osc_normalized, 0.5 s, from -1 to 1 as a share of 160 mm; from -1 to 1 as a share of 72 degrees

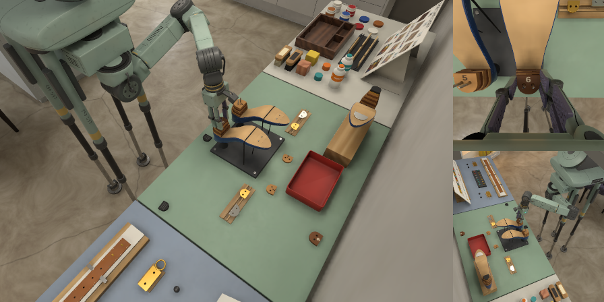R 601 115 961, 16 1 -99, -1 -100 -1, 41. Base. Camera 1014 -433 1732, -34 47 -82, 82 58 0

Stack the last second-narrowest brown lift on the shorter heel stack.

[-0.006, 0.002, 0.016, -0.001, 0.002, 0.000, 0.07, 0.000, 0.000, 0.000]
